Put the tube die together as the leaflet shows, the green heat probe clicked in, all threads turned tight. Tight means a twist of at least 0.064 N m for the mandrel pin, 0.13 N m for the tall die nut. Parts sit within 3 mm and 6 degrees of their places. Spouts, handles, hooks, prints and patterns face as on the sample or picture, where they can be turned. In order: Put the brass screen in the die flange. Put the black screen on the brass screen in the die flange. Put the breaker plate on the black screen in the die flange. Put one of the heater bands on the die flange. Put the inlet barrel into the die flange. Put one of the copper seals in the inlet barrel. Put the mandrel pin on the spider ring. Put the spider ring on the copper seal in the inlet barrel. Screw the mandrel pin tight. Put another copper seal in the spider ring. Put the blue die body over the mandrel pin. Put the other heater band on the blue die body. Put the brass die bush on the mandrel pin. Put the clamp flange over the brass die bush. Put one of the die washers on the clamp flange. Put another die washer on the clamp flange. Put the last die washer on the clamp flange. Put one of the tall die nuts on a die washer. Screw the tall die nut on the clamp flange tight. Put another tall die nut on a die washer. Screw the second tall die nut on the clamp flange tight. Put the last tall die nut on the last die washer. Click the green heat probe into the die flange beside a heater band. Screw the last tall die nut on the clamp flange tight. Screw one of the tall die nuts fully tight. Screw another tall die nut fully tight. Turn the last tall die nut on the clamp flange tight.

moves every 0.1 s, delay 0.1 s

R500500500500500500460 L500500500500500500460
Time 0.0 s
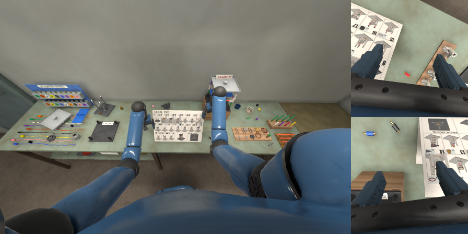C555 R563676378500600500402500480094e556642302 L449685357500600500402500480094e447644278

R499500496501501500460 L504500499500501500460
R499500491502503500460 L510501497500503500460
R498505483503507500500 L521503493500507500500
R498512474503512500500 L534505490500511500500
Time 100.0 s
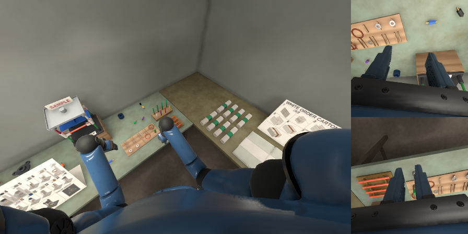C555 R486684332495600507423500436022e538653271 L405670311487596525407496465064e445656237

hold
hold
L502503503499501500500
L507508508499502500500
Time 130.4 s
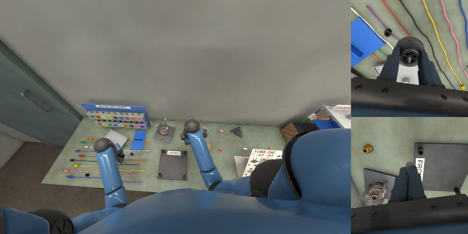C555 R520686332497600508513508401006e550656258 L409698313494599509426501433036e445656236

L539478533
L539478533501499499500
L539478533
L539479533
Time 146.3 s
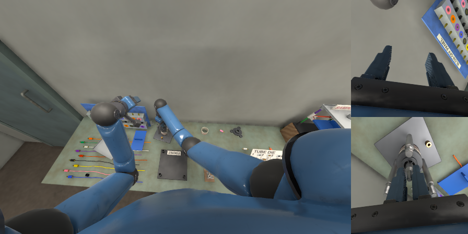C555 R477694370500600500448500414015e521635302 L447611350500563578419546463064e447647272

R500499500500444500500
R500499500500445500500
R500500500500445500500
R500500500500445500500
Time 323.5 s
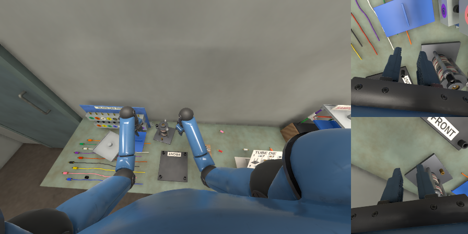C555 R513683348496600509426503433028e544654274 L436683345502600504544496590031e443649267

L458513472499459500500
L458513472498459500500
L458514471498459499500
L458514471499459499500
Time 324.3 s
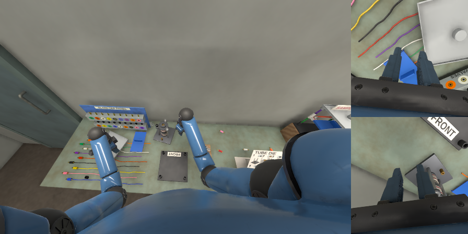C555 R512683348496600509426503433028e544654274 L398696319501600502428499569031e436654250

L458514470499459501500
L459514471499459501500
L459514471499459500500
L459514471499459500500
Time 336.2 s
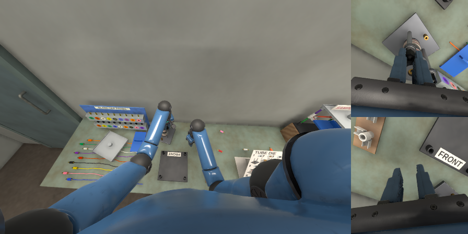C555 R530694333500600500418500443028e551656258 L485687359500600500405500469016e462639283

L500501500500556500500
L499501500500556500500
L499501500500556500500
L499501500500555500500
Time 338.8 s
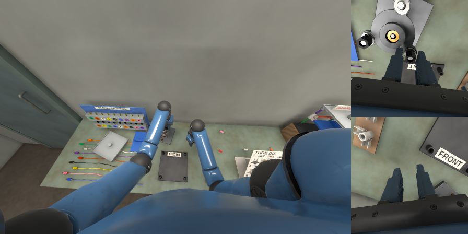C555 R530694332500600500418500443028e551656258 L485687359500600500600500490026e462639283

L500499500500443500500
L500499500500442500500
L500500500500442500500
L500500500500442500500
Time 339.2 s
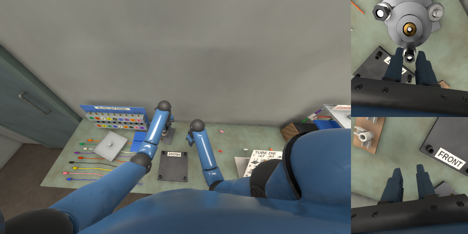C555 R530694333500600500418500443028e551656258 L485687359500600500577500563026e462639283

L500500500500442500500
L500499499500442500500
L500499499500442500500
L500500500500442500500
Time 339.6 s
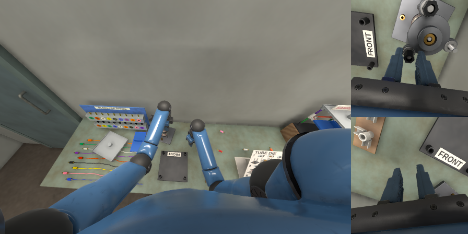C555 R530694332500600500418500443028e551656258 L485687359500600500500500600026e462640283

L500500500499442500500
L500500500499441500500
L500500500500441500500
L500500500500442500500
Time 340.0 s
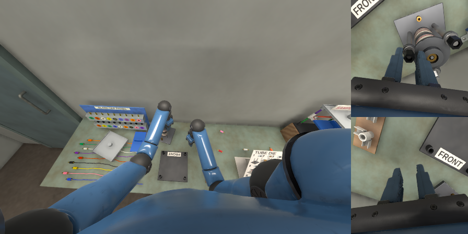C555 R530694332500600500418500443028e551656258 L485687359500600500423500563026e462639283

L500499500500442500500
L500499500500442500500
L500500500500442500500
L500500500500442500500
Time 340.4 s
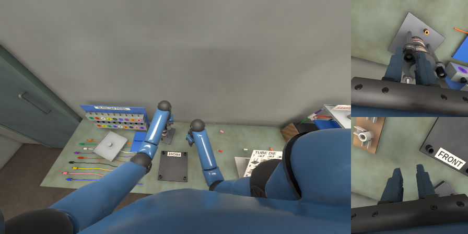C555 R530694332500600500418500443028e551656258 L485687359500600500402500480026e462639283

L500500500500442500500
L500499499500442500500
L500499499500442500500
L500500500500442500500
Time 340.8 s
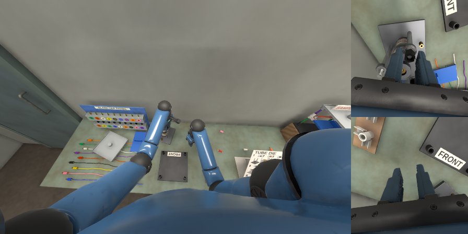C555 R530694332500600500418500443028e551656258 L485687359500600500453500411026e462639283

L500500500500442500500
L500500500500441500500
L500500500500441500500
L500500500500446500481
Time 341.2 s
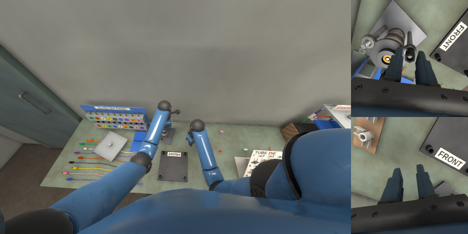C555 R530694332500600500418500443028e551656258 L485687359500600500539500408026e462639283

L500499500500467500500
L500499499500488500500
hold
L500500500
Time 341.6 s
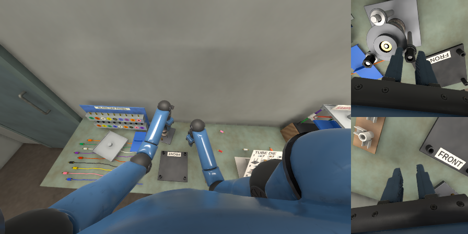C555 R530694332500600500418500443028e551656258 L485686359500600500580500440026e462639283

hold
L500500501500504500500
L500500500500525500500
L500500500501547500500
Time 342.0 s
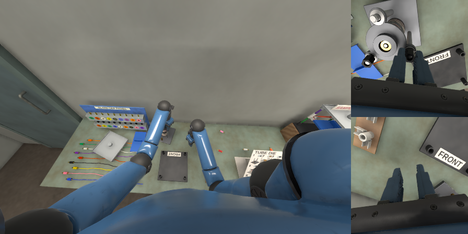C555 R530694333500600500418500443028e551656258 L485687359500600500579499438019e462639284

L500500500500556500500
L500500500500558500500
L500500500501558500500
L500500500500558500500
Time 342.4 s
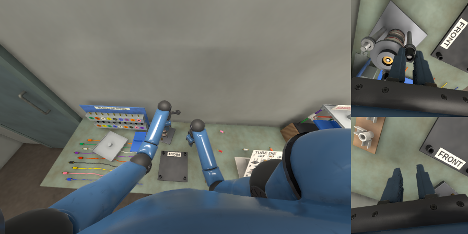C555 R530694332500600500418500443028e551656258 L485687359500600500512500401019e462639283

L500500500500558500500
L500500500500558500500
L500500500500559500500
L500500500500559500500
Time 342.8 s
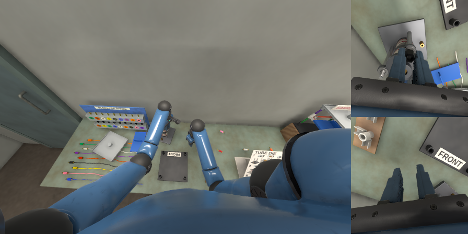C555 R530694332500600500418500443028e551656258 L485687359500600500431500428019e462639283

L500500500500558500500
L500500500500558500500
L499500500500558500500
L499500500500558500500
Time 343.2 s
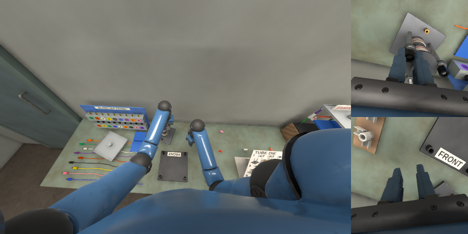C555 R530694332500600500418500443028e551656258 L485687359500600500400500508019e462639283

L499500500500558500500
L499500500500558500500
L499500500500558500500
L499500500500559500500
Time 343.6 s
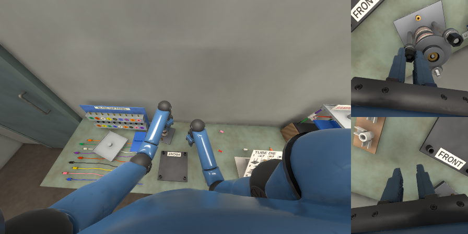C555 R530694333500600500418500443028e551656258 L485687359500600500443500582019e462639283

L499500500500559500500
L499500500500558500500
L499500500500558500500
L499500500500558500500
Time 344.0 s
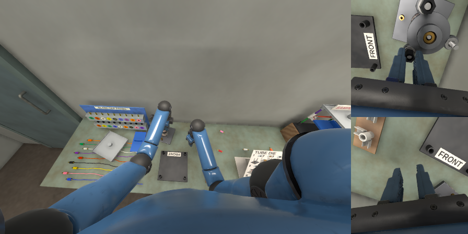C555 R530694333500600500418500443028e551656258 L485687359500600500528500596019e462639283

L499500500500558500500
L499500500500558500500
L499500500500558500500
L499500501500554500500
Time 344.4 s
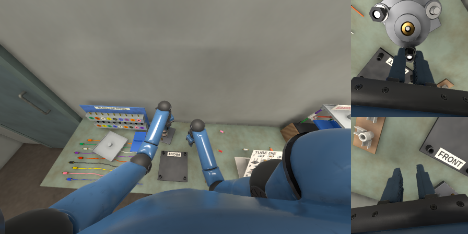C555 R530694333500600500418500443028e551656258 L485687359500600500592500539019e462639283

L499500501500534500500
L499500501500512500500
hold
hold
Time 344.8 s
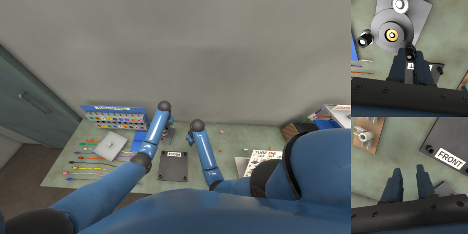C555 R530694333500600500418500443028e551656258 L485687359500600500599500488019e462639283

L499500501500500500510
L499500501500500500508
hold
hold
L500500500500499500500
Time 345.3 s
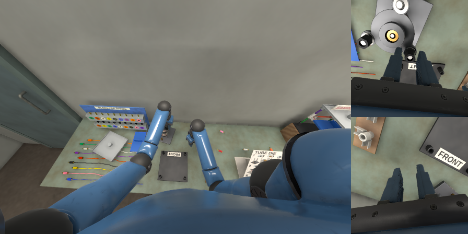C555 R530694332500600500418500443028e551656258 L485687359500600500599500487029e462639283

hold
L501499499500487500500
L501499499500463500500
L500500500500447500500
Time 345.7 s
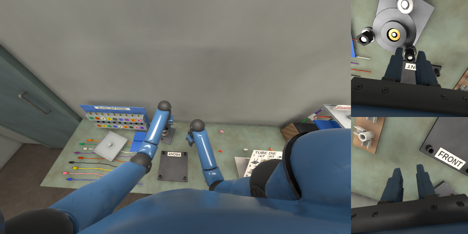C555 R530694332500600500418500443028e551656258 L485687359500600500600500504027e462639283

L500500500500443500500
L500500500500442500500
L500500500500442500500
L500500500500442500500
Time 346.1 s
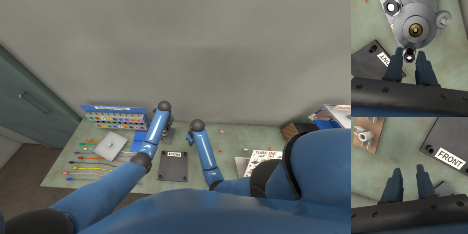C555 R530694332500600500418500443028e551656258 L485687359500600500562500579027e462639283

L500499499500442500500
L500499499500442500500
L500500500500442500500
L500500500500442500500
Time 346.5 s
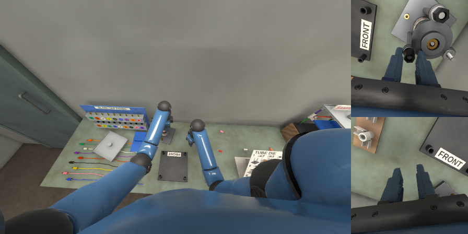C555 R530694332500600500418500443028e551656258 L485687359500600500478500598027e462640283

L500500500500441500500
L500500500500442500500
L500500500500442500500
L500499500500441500500
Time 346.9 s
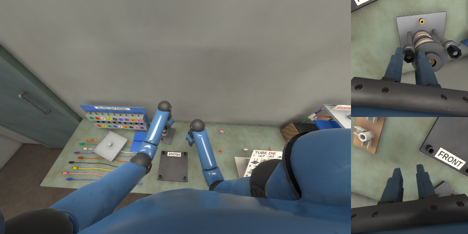C555 R530694332500600500418500443028e551656258 L485687359500600500411500545027e462640283

L500499500500442500500
L500500500500442500500
L500500500500442499500
L500499500500442499500
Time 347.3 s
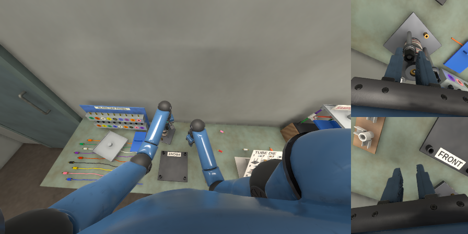C555 R530694332500600500418500443028e551656258 L485687359500600500409500459027e462639283

L500500499500441500500
L500500499500441500500
L500500500500442500500
L500499500500442500500
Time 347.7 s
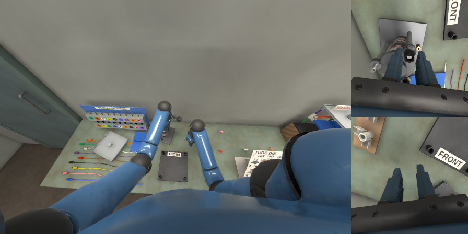C555 R530694332500600500418500443028e551656258 L485687359500600500474500403027e462639283

L500499500500442500500
L500500500500442500500
L500500500500442500500
L500500500500455500481
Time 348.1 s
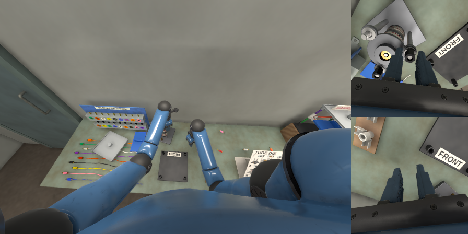C555 R530694332500600500418500443028e551656258 L485687359500600500558500419027e462639283

L500499500500478500500
hold
hold
L500500499
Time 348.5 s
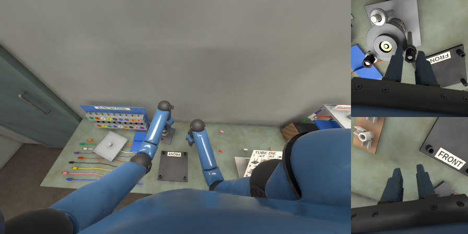C555 R530694332500600500418500443028e551656258 L485687359500600500580500440019e462639283

hold
L499500500500513500500
L499500500500537500500
L499500500500553500500
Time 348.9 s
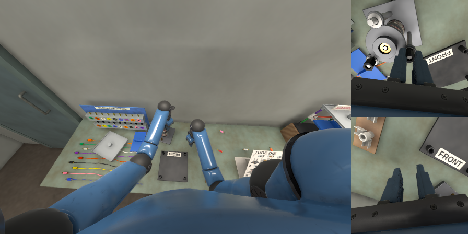C555 R530694332500600500418500443028e551656258 L485687359500600500570500428016e462639283

L499500500500558500500
L499500500500558500500
L499500500500558500500
L499500500500559500500
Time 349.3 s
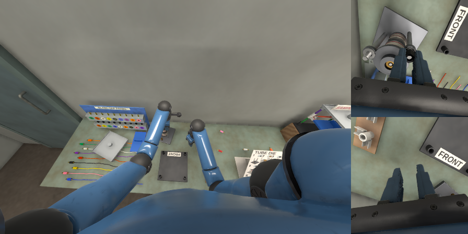C555 R530694333500600500418500443028e551656258 L485687359500600500490500400016e462639283

L499500500500559500500
L499500500500558500500
L499500500500558500500
L499500500500558500500
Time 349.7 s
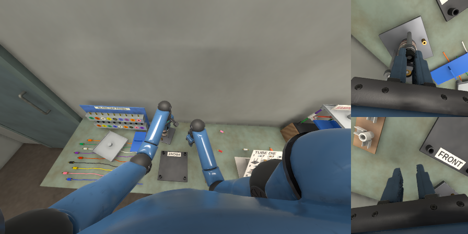C555 R530694332500600500418500443028e551656258 L485687359500600500417500445016e462639283

L499500500500558500500
L499500500500559500500
L499500500500558500500
L499500500500558500500
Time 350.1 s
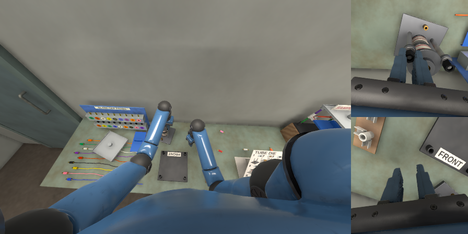C555 R530694332500600500418500443028e551656258 L485687359500600500405500530016e462639283

L500500500500559500500
L500500500500558500500
L500500500500558500500
L500500500500559500500
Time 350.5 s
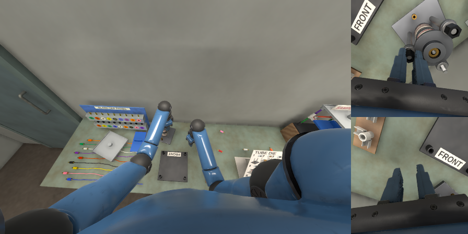C555 R530694332500600500418500443028e551656258 L485687359500600500463500593016e462639283

L500500500500558500500
L500500500500558500500
L500500500500558500500
L500500500500558500500
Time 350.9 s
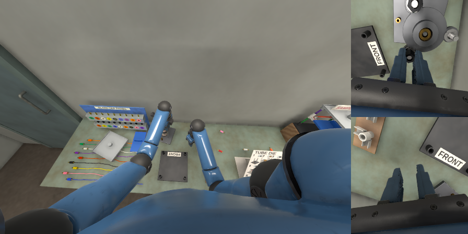C555 R530694332500600500418500443028e551656258 L485687359500600500548500588016e462639283

L500500500500559500500
L499500500500559500500
L499500500500558500500
L499500500500545500500
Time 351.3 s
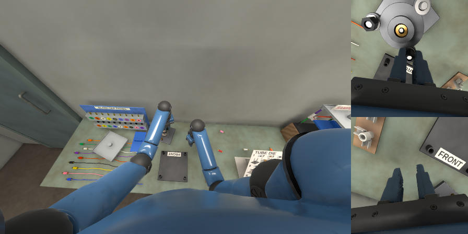C555 R530694332500600500418500443028e551656258 L485687359500600500598500518016e462639283

L500500500500521500500
L500500500500505500500
hold
hold
L499500500500500500510
